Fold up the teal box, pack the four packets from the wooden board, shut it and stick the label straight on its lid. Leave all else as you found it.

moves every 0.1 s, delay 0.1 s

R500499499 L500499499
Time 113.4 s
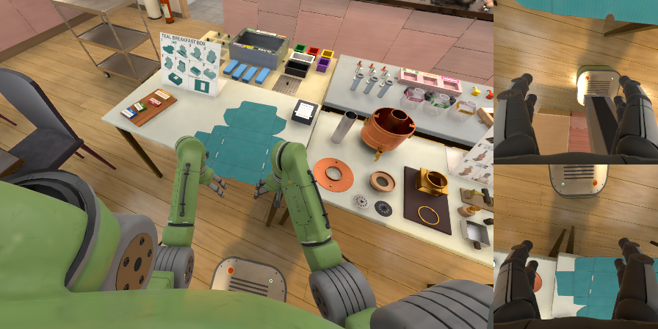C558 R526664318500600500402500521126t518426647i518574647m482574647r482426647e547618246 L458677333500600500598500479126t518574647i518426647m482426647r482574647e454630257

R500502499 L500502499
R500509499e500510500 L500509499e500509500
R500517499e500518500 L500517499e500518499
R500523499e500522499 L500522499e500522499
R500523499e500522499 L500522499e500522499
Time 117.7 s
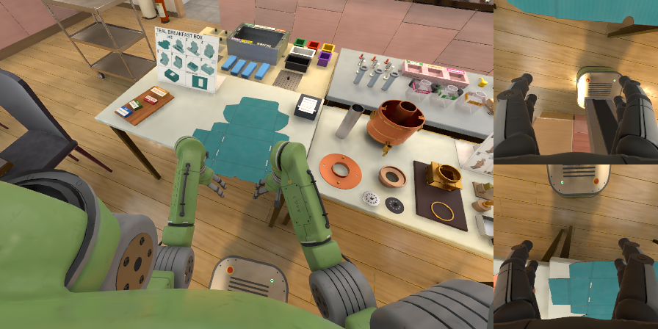C558 R525664318499600500402499521126t518426647i518574647m482574647r482426647e545618247 L456676333500600500598500479126t518574647i518426647m482426647r482574647e452630258

B524555479
B525558477
B526559477
B525558477
B524556478
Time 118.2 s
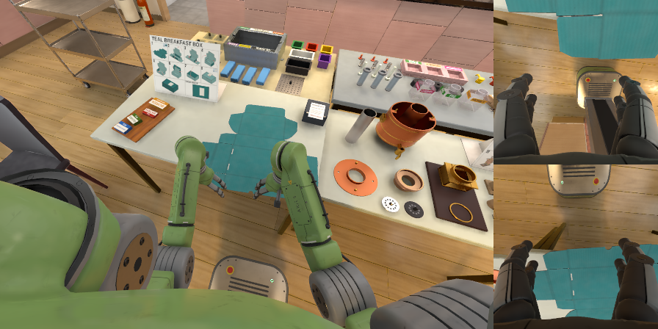C558 R526664318500600500402500521126t518426647i518574647m482574647r482426647e547618246 L458677333500600500598500479126t518574647i518426647m482426647r482574647e454630257

B523553479
B521548482
B517540485
B513532488
B510523491
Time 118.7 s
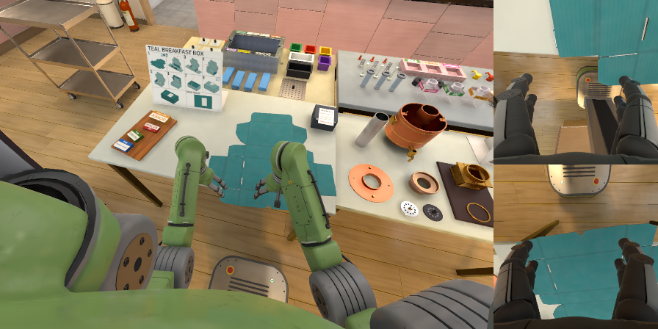C558 R527664317500600500402500521126t518426647i518574647m482574647r482426647e548618245 L458677332500600500598500479126t518574647i518426647m482426647r482574647e455630256

B506513494
hold
hold
hold
hold
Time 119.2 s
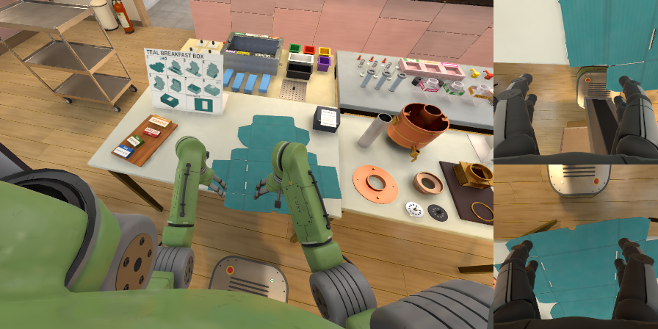C558 R526664318500600500402500521126t518426647i518574647m482574647r482426647e547618245 L458676332500600500598500479126t518574647i518426647m482426647r482574647e454630257

hold
hold
hold
hold
hold
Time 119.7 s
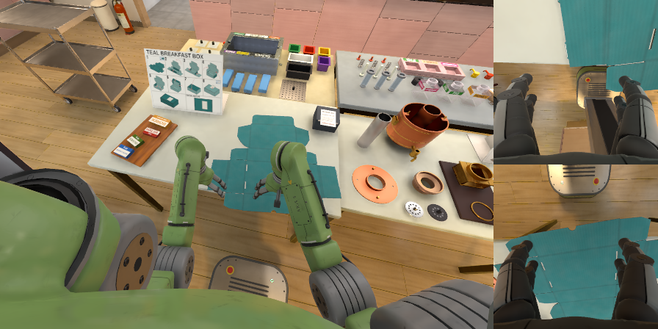C558 R526664318500600500402500521126t518426647i518574647m482574647r482426647e547618245 L458677332500600500598500479126t518574647i518426647m482426647r482574647e454630257

hold
hold
hold
hold
hold
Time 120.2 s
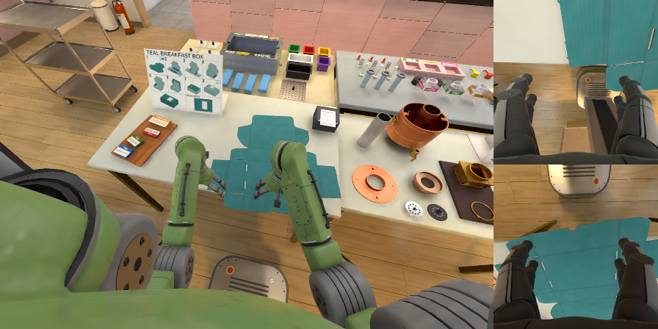C558 R526664318500600500402500521126t518426647i518574647m482574647r482426647e547618246 L458677333500600500598500479126t518574647i518426647m482426647r482574647e454630257

hold
hold
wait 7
R503506509500498500500 L503497503500508500500t500498500i500502500m500502500r500498500
R506513521500497500500 L505495508500518500500t500493500i500507500m500507500r500493500
R508520533500496500500 L508492515500529500500t500488500i500512500m500512500r500488500
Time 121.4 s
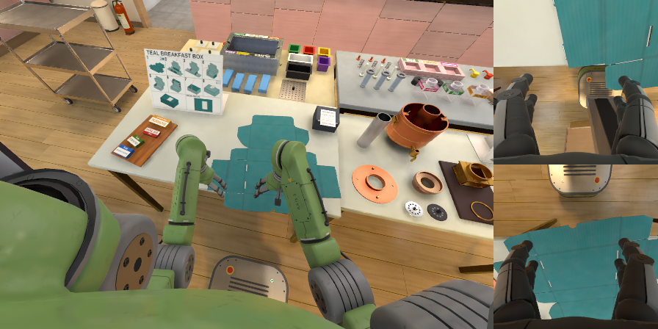C558 R527667323500600499402500519126t518426647i518574647m482574647r482426647e546619250 L459676335500600500594500466126t518571647i518429647m482429647r482571647e454630260

R510526541501494500500 L511490520500538500500t500489500i500511500m500511500r500489500
R512531542501494500500 L513489522500542500500t500491500i500511500m500511500r500489500
R512533538501494500500 L513488522500544500500t500494500i500511500m500511500r500489500
R509528530501495500500 L513488522500544500500t500496500i500511500m500511500r500489500
R507521521502497500500 L513488521500545499500t500495500i500511500m500511500r500489500e505492526
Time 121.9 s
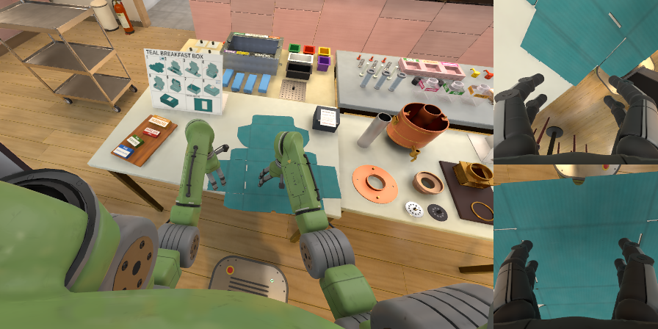C558 R533683343500600498400500508126t518426647i518574647m482574647r482426647e545622267 L465670346499600500542500409094t518557647i518447647m482447647r482553647e456629272

R504511510502498500500 L513487521500545499500t500493500i500511497m500511497r500489497e505488525
R501503502e500501501 L513487522501544500500t500492499i500511492m500511492r500489492e506487524
L513488522501545500500t500491500i500512487m500512487r500488487e506490525
L513488521500545500500t500491497i500510487m500510487r500490487e507491525
L513489522500545500500t500491493i500504493m500504493r500496493e507490525
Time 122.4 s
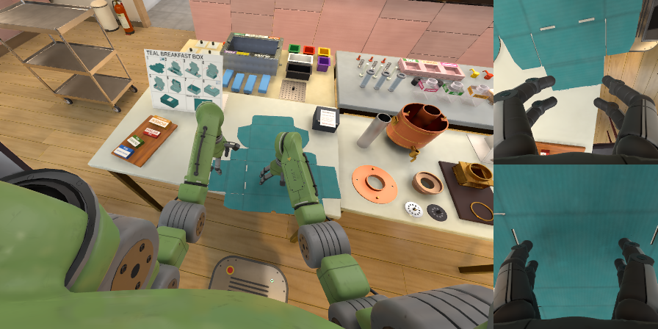C558 R533686346500600500400500507126t518426647i518574647m482574647r482426647e545623270 L472665358499600500466499406066t518546647i518464637m482464637r482536637e459624283

L513489522500544500500t500491490i500503496m500503496r500497496e507489524
L513489522501544500500t500492489e508491523
L513490522501545500500t500496494e508491522
Re500496501 L513490521501545501500t500498496
L513490521501545501500t500498497
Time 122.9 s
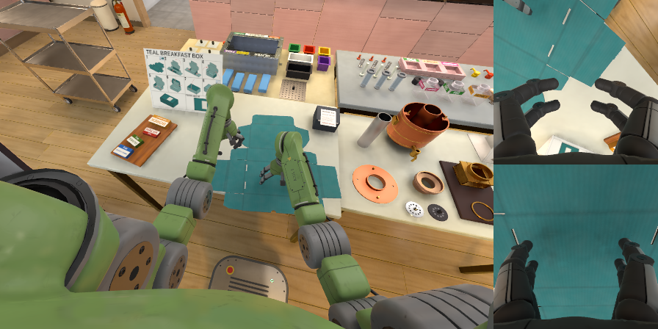C558 R533686346500600500400500507126t518426647i518574647m482574647r482426647e545623269 L479659370499600500407499464049t518534634i518469631m482469631r482531631e463618296

L514490521501545501500t500499501i500503499m500503499r500497499
L514491521501545501500t500497501i500507498m500507498r500493498
L513491521501545501500t500499498i500499500m500499500r500501500
L513491521501544501500t500499497
L513491521501544501500i500496501m500496501r500504501
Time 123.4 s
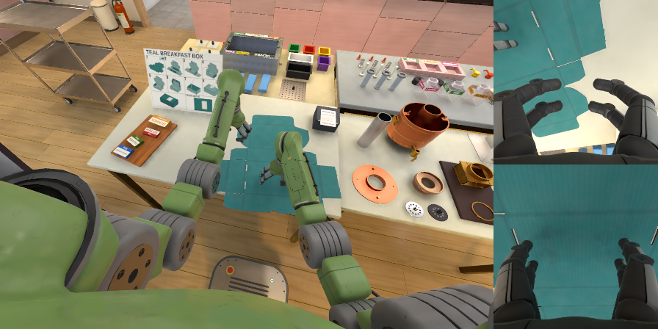C558 R533686346500600500400500507126t518426647i518574647m482574647r482426647e545622269 L486654383498600502412497547044t518531632i518472630m482472630r482528630e468614308

L513491521501545500500
L513491520501544500500
L512491519502541501500
L509493515502533501500
L506495509501523500500
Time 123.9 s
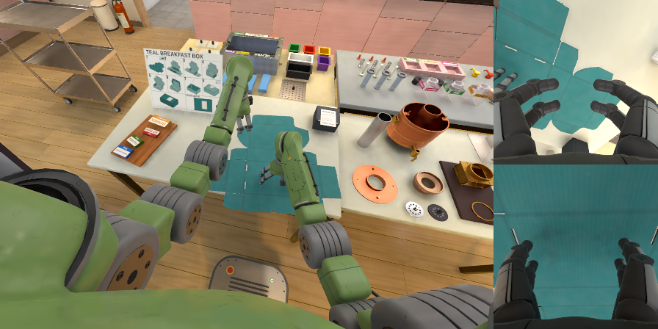C558 R533686346500600500400500507126t518426647i518574647m482574647r482426647e545622269 L493650394499600504472495596046t518531631i518469630m482469630r482531630e472608319

L503497503501511500500
L501498500501503500500
hold
hold
hold
hold
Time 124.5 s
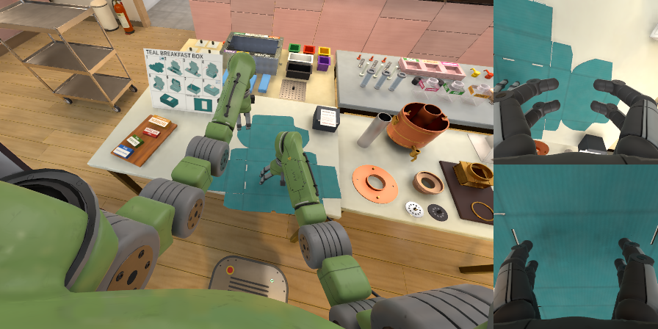C558 R533686346500600500400500507126t518426647i518574647m482574647r482426647e545622269 L494649397499600505487495599046t518531631i518469630m482469630r482531630e473606321

R501499498 L500498497
hold
hold
hold
R500507499
R500515499
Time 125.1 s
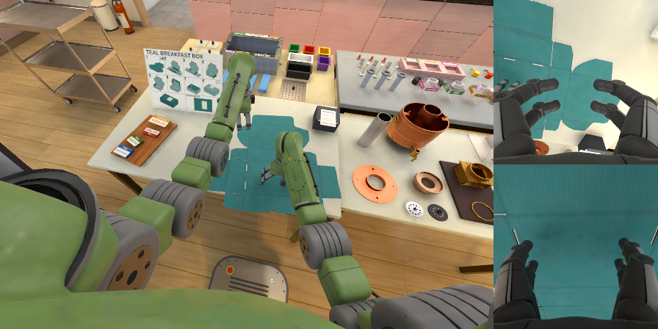C558 R534686345500600500400500507126t518426647i518574647m482574647r482426647e545622269 L494649396499600505487495599046t518531631i518469630m482469630r482531630e473606321

R500517499
R500515499
R500509499
R499507496
R496507488499502500500
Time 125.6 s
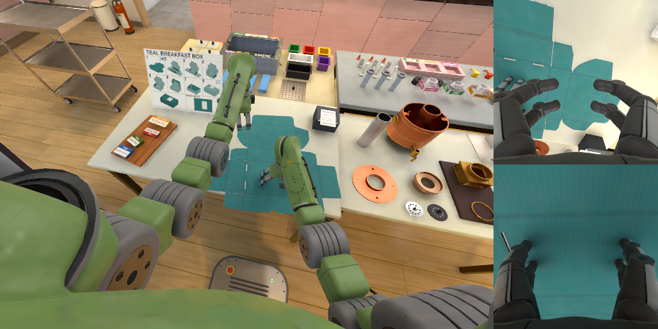C558 R533692346500600501400500507126t519425646i518574646m482574646r482426646e545624270 L494649396499600506487494599046t518531631i518469630m482469630r482531630e473606322

R492507477499504500500
R488507464499505499500
R486507456499506500500t500502501
R485507454499506500500r500502501
R485507456499506499500
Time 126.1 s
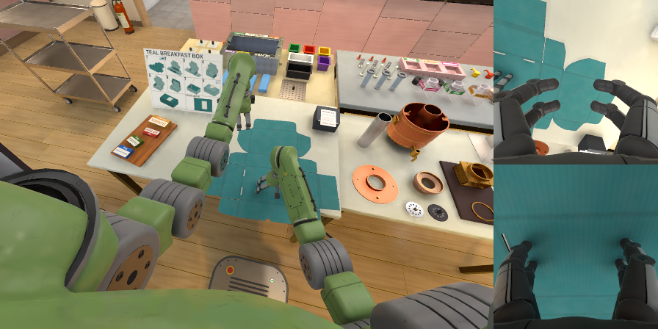C558 R529692334500600501401500514126t518425646i518575646m482575646r482425646e545627257 L494649396499600505487495599046t518531631i518469630m482469630r482531630e473606321

R488507464503505499500t501503501i500498501
R492507473508503498500
R496507483512502497500t501503501m500498501
R499507490515501497500t501503501i500497501r500502501
R500506493517500496500
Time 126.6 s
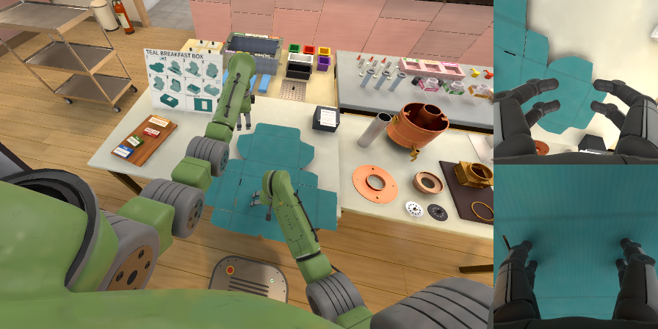C558 R523692320503599514402500522126t518426646i518575646m482575646r482425646e548631239 L494649396499600505487495599046t518531631i518469630m482469630r482531630e473606321

R500505495517500496500i500497502
R500504496517500496500i500496502m500497501
R500503497517500496500
R500503498517500496500m500497501r500502500
R500502498515500497500r500501500
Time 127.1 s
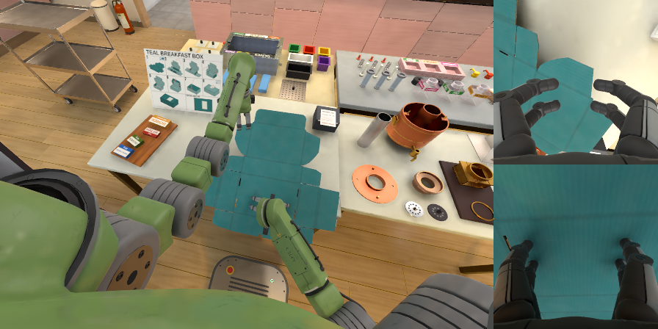C558 R523693319510589544403500522126t519427647i518575646m482574647r482426647e555634225 L494649397499600505487495599046t518531631i518469630m482469630r482531630e473606322

R500500499509499498500r500499500
Ri500496501m500500501
Rt499500501m500501500
hold
L500501500
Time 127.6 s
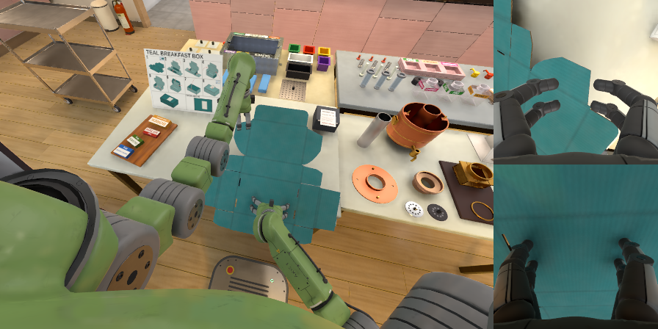C558 R523693319513582556402500522126t519427647i518573647m482573647r482426647e559635221 L494649397499600505487495599046t518531631i518469630m482469630r482531630e473606322

Rt499500500 L500508503499500500500
L500516506
Ri500498501 L500522508499499500500
L500523507
Rt500500499 L502518498500499500500
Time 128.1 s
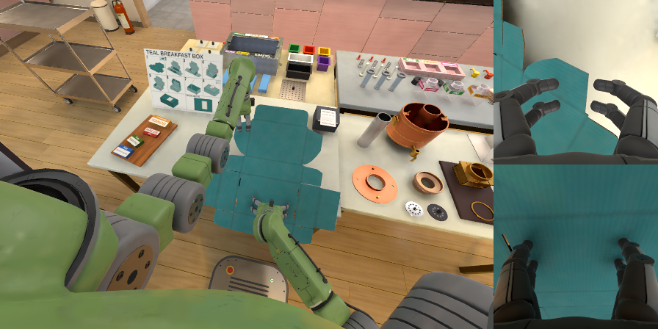C558 R523693319513582556402500522126t518426647i518573647m482573647r482426647e559635221 L494656399499600503486497599046t518531631i518469630m482469630r482531630e474605324

R500501500500500500500i500499500 L503513487
R500500500499500500500 L503509481501501500500
R501500501496500501500 L502507480501502500500
R501500503490500502500 L499503485502504500500
R501499504484500503500 L497499490503507500500
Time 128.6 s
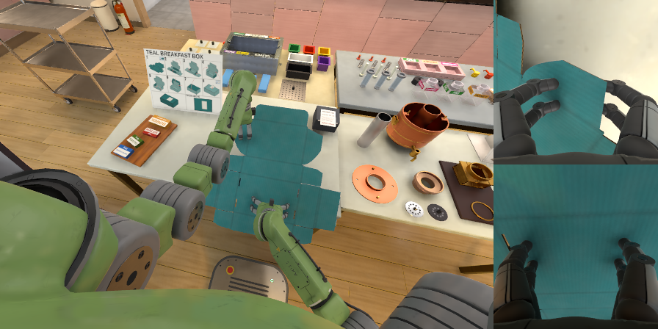C558 R523693319511585551402500522126t518426646i518573647m482574647r482426647e557635223 L495663393499600504488495599047t518532631i518469630m482469630r482531630e473614317

R501499505482500503500 L496498492504508500500
R501500506481499504500i500501500r500501499 L495499492504508500500
R502501507481499504500e484492534 L495498492504509500500e497508493
R503503510481499503500r500502500 L496498494504509500500e496513488
R504504521482500503500m500499500r500503501 L497495499505510500500r500497500e497511492
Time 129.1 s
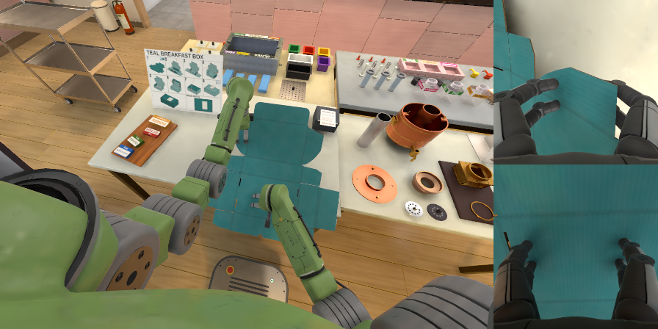C558 R524693321504598521402500520126t518426646i518574647m482575646r482423645e549633239 L493662390501599512503488599047t518531631i518469630m482469630r482534631e471622311

R507506533484500503500r500505503 L498490506506511500500r500496500e498506497
R511507546488500502500m500495502r500509504 L501484515506510500500e499498503
R512508550492500501500m500494503r500510505e492484560 L502484519506507499500
R511508543496500500500t500502502m500493503r500510505e495486547 L503485518505504499500e500494504
R509506531t499503502r500508503 L503487512504502499500r500498499
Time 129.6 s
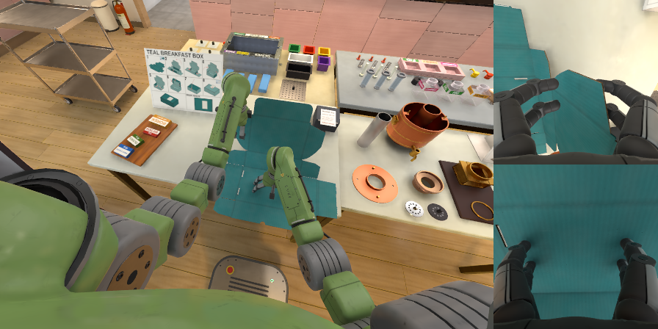C558 R527691339500600501402500520126t519424645i518576646m482577645r482424645e544626263 L493655394504598522518478596047t518531631i518469630m482469630r482532631e470621311

R505506514i500497502m500493503r500509504 L501492504
R502506502t499504501
Ri500496502m500492503 L501498499501500500500r500498498
Ri500495502r500508503 L501499500
Rt499503502m500492503 Lr500498498
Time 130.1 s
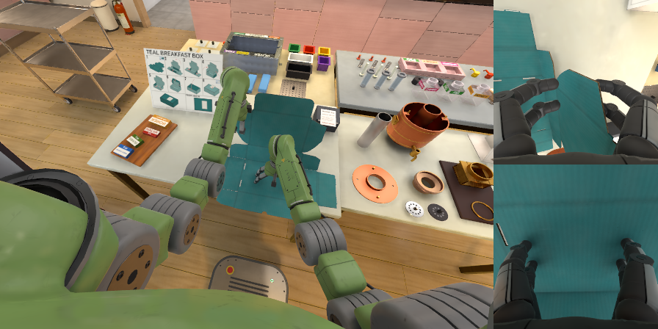C558 R529691347500600500402500520126t519425646i518577646m482576646r482425647e543624272 L494652397505597525520474595046t518531631i518469630m482469630r482531631e470619313

R501507498500500500500t499504502i500494502m500492503 L500499498
R501506497505500499500 L498497489502500500500r500498499
R500506496510500498500i500494502m500492503r500509503 L496495480503500500500
R500505495514499497500i500493502r500508502 L495494472503499499500
R501505494516499496500t500505502m500496501r500504501 L494494468503499499500
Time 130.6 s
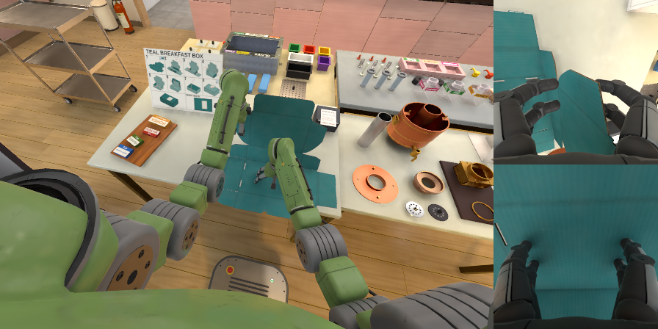C558 R529691347502600508402500520126t518425646i518576646m482571648r482429648e543626266 L493651393506596528520472594046t518531631i518469630m482469630r482531630e469622308

R500505494517500496500m500503499r500497499 L493496467502500500500
R500506495518500497500t500505502i500492503m500505498r500493498 L494497467501500500500
R500506495518499496500m500506498e504509478 L494498466r500498500e494515477
R501507495517499496500t500506502i500492504 L494500466
R501507495518500496500i500491504r500498499 L494502466
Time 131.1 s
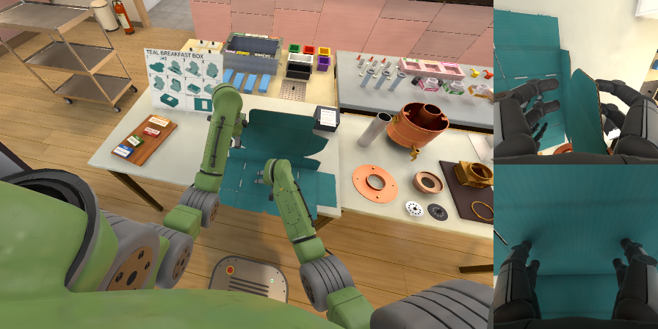C558 R528689347509591541402500520126t518425647i518576645m482573647r482428648e547632246 L489648374507594532518467593046t518531631i518469630m482469630r482531630e465632292

R501507495517500496500t501506502 L493504466
R500508495517499496500i500490504 L493507465
R500508495517499496500 L493511464498500501500
R501508495517500496500t501506502i500489504 L493515463497500501500
R501508495516500496500t501507502 L493518463497501500500
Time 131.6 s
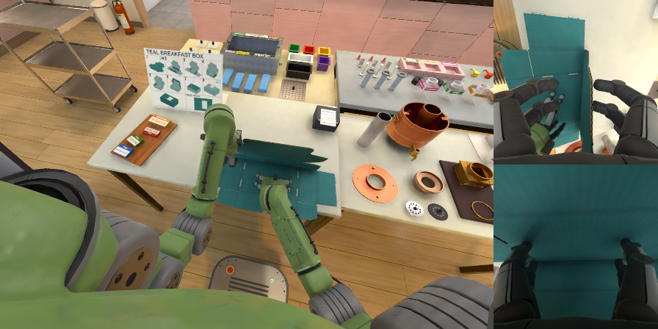C558 R528688346514572568402500520126t518425646i518576646m482574647r482426647e551637232 L485652354506595531518469593046t518531631i518469630m482469630r482531631e460638274

R500508496514499496500t502507502 L493523463497501500500
R500508496512499497500i500488504 L493527464497500501500
R501508497508500498500 L494525471
Ri500489503 L496520481498500500500
R501508499500500499500t503506502 L498512491
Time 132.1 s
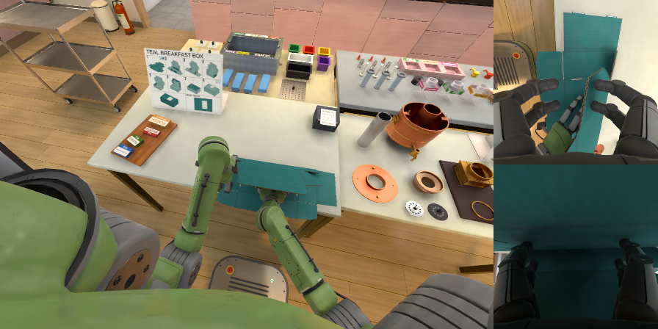C558 R528687345516555582402499520126t517426646i518575647m482574647r482426647e554639227 L481663337505596528519472594046t518531631i518469630m482469630r482531630e455642258

L500503499
R502507500497500500500 L502494509
R502506500494500500500 L504486518501500500500r500499500
R503505501491500501500t503507502 L506478527502500500500
R503505502488500502500 L507473535502500500500
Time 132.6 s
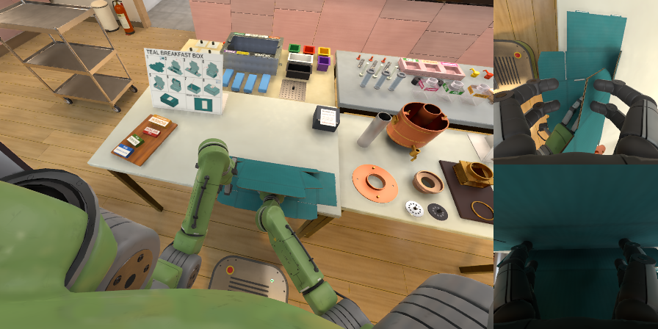C558 R528687345516557581402500520126t518426646i518574646m482574647r482426647e554638228 L482663338506596527519472594046t518531631i518469630m482469630r482530630e455642259

R503505502485501502500 L508475539502500500500
R502506502483500503500t502505502 L508480539502500500500r500500501
R502506502483500504500 L508484537502500500500r500501501
R502507501482500503500t502503502i500492504 L507487535502500499500
R501507501482500503500t502503501i500493503 L507492533502500499500
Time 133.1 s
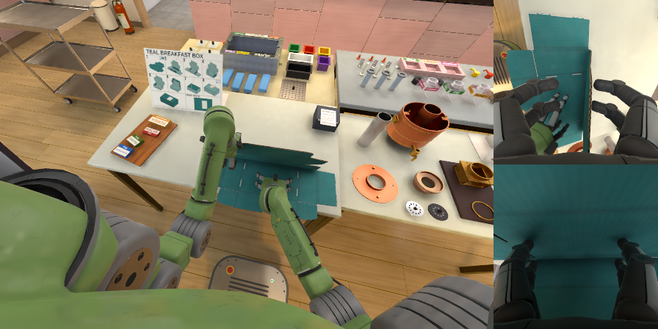C558 R529688346512579560402500520126t519428647i518572647m482574647r482426647e549635238 L486650360506595530519469593046t518531631i518469630m482469630r482531631e463634283

R501508500482500504500t501502501i500494503 L506495531502500500500
R501508500482501503500t501502500i500495502 L506498530502500500500
R502508500482501503500 L506499529r500500499
R502509500482500503500t500501500i500496501 L507500529
R501508500482500503500i500497501 L507502530500500500500
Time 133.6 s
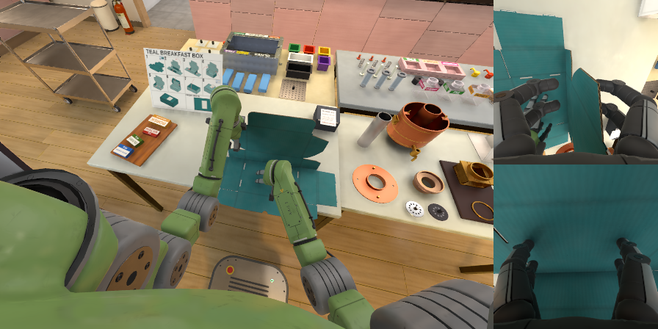C558 R529688347507594535402500519126t519429647i518571648m482574647r482426647e545631251 L489648376506595532518468593046t518531631i518469630m482469630r482531631e466630294

R501508499482500503500t500499500 L507503532498500501500
R501508499483500503500i500498501 L507503532496500501500
R501507498486500502500i500498500 L507494531496500501500
R501506497490500501500t500499500 L506483528497500500500
R500505496495500500500i500499500 L504478521499500500500
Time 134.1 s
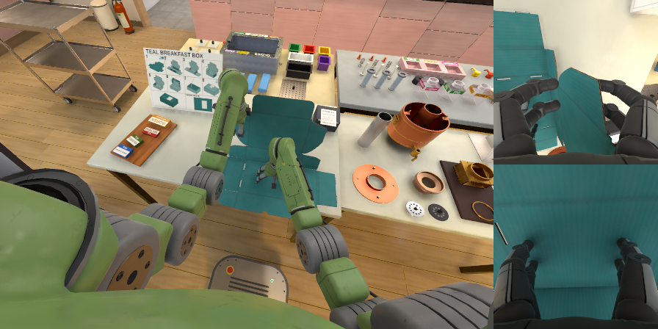C558 R529690347501600505402500519126t519428647i518572648m482574647r482426647e543624268 L493648393505597526519474595046t518531631i518469630m482469630r482531630e470620309

R500504496498500500500 L503479513
Rt500499499i500499500 L502486506
R500504496t500499499 L501494501
Rt500499499i500500501
Rt500499500i500500501
